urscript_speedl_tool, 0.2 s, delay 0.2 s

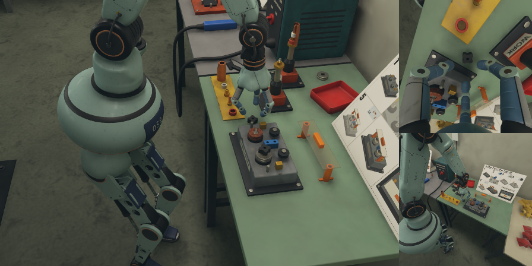R 160 757 923, 9 100 -2, 96 -8 25, 49, tips 0 -33 146, 29 17 146, -27 16 146. Base. Camera 828, 0 68 73, 100 0 0

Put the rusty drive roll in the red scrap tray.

speedl(in_tool([-0.162, -0.001, -0.059, -0.01, -0.07, 0.92]), a=5)
rq_move(165)
set_thumb([0.000, 0.000, 0.000])
set_index([0.000, 0.000, 0.000])
set_middle([0.000, 0.000, 0.000])
set_base([0.000, 0.000, 0.00])
